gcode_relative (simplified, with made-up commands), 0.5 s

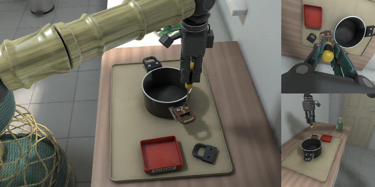R 861 -51 240, 0 -1 -100, -12 99 -1, 27. Camera 845 -688 836, -13 67 -73, 99 14 -5

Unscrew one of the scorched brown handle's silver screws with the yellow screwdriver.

G91 G1 X-1.2 Y-0.5 Z-1.8 A0.3 B-0.4 C-36.3 S17.5
